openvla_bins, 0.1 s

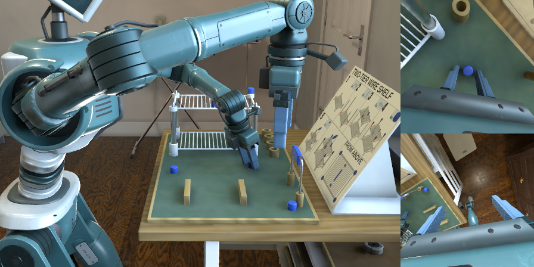R 149 -6 852, 0 95 33, -25 32 -92, 110. L 150 87 1421, 30 83 47, 50 28 -82, 38. Base. Camera 573, 0 -95 -32

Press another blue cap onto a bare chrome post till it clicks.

128 128 128 128 128 128 255 128 128 128 128 128 128 88 128 128 128
